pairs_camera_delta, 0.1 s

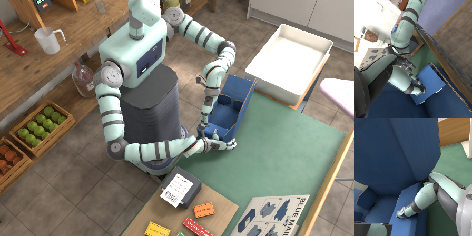R 210 78 1292, 42 -42 80, 84 51 -18, 79, tips 13 -7 103, 17 80 106, 4 90 105. L 136 2 1269, 21 61 76, 38 -77 51, 53, tips 13 -7 105, 18 -72 106, 4 -72 105. Base. Camera 1175, -6 -57 -82

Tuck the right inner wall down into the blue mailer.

R: position x=+0 y=+2 z=+1 rotation rx=-0.3 ry=+0.1 rz=-0.2 grip=-1 thumb thumb_x=-5 thumb_y=+1 thumb_z=+0 index index_x=+1 index_y=+0 index_z=+0 middle middle_x=+0 middle_y=+0 middle_z=+0 | L: position x=-2 y=+7 z=-2 rotation rx=-0.2 ry=+4.1 rz=+3.5 grip=+1 thumb thumb_x=+0 thumb_y=+0 thumb_z=+0 index index_x=+0 index_y=+0 index_z=+0 middle middle_x=+0 middle_y=+0 middle_z=+0 | base forward=+0 left=+0 turn_left=+0.0
